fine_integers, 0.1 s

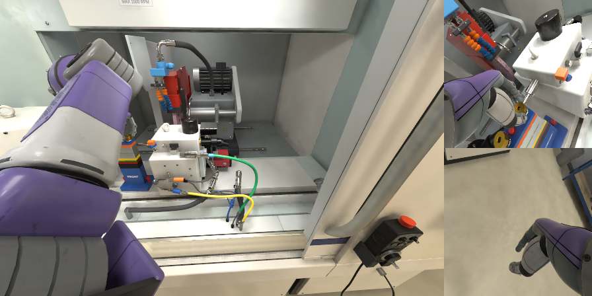R 60 -372 640, -48 4 -88, 68 -62 -39, 13, tips 14 27 125, 15 67 125, 6 44 74, -10 40 66. L 276 704 1181, -1 1 -100, -99 -14 1, 19, tips 16 -29 124, 24 -63 125, 6 -63 125, -10 -43 56. Base. Head 37 31. Camera 73 55 1458, 68 52 -52, 60 -80 0
5953,-37202,63980,-25515,-12139,6205,1345,1439,2698,12462,1517,6718,12543,615,4368,7438,-980,4016,6563,27623,70352,118128,-23735,20581,148,1946,1586,-2868,12415,2355,-6331,12503,596,-6297,12528,-986,-4284,5573,0,0,0,6494,5487

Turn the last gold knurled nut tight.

5953,-37209,63967,-25511,-12138,6217,1347,1453,2754,12413,1496,6687,12541,634,4322,7402,-978,4016,6572,27648,70358,118218,-20244,24022,55,465,1569,-4827,11762,2265,-5431,12225,625,-5380,12144,-983,-4240,5590,1,0,2,6488,5488
